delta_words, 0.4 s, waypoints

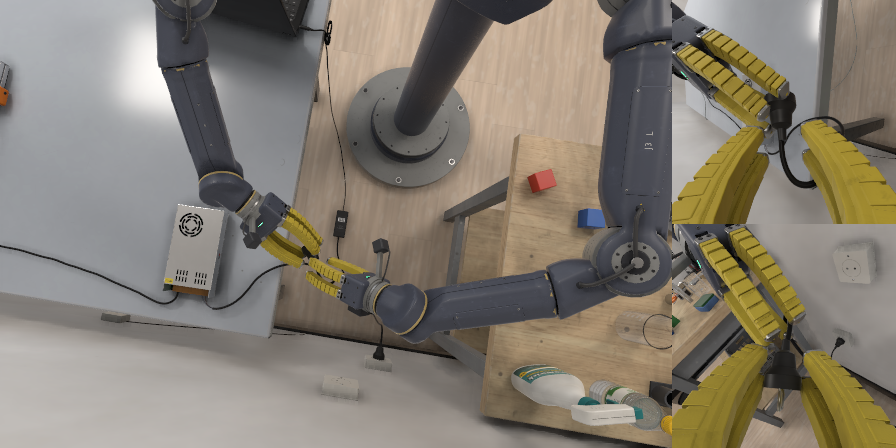R -61 949 37, 72 39 -58, -68 56 -47, 33. L -37 940 6, -70 62 34, 67 74 4, 34. Camera 1122, 0 99 11, 100 0 0

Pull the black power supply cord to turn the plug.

R right 1 up 1 tipaway 0 close 33 L left 20 down 17 away 9 tipaway 0 close 2
